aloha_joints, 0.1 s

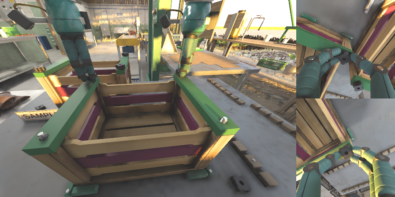R joints 93 35 -71 83 -92 89 -103, 501 -37 191, -1 1 -100, 98 -18 -1, 22, tips 0 -19 145, 12 22 146, -12 18 146. L joints 103 73 -97 114 -82 70 98, 427 233 191, 0 0 -100, 78 62 0, 23, tips 0 19 145, 12 -18 146, -12 -22 146. Torso joints 472. Base. Head 10 36. Camera 194 16 298, 79 14 -59, 18 -98 0
[1.801, 1.270, -1.690, 1.989, -1.436, 1.229, 1.717, 0.18, 0.000, 0.019, 0.145, 0.012, -0.018, 0.146, -0.012, -0.022, 0.146, 1.620, 0.618, -1.242, 1.449, -1.612, 1.561, -1.802, 0.18, 0.000, -0.019, 0.145, 0.012, 0.022, 0.146, -0.012, 0.018, 0.146, 0.472, 0.000, 0.000, 0.000, 0.180, 0.634]

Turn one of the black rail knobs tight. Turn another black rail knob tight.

[1.800, 1.271, -1.688, 1.990, -1.436, 1.230, 1.701, 0.16, 0.000, 0.018, 0.145, 0.012, -0.017, 0.146, -0.012, -0.019, 0.146, 1.620, 0.618, -1.241, 1.449, -1.612, 1.562, -1.782, 0.17, 0.000, -0.020, 0.145, 0.012, 0.019, 0.146, -0.012, 0.018, 0.146, 0.472, 0.000, 0.000, 0.000, 0.179, 0.634]
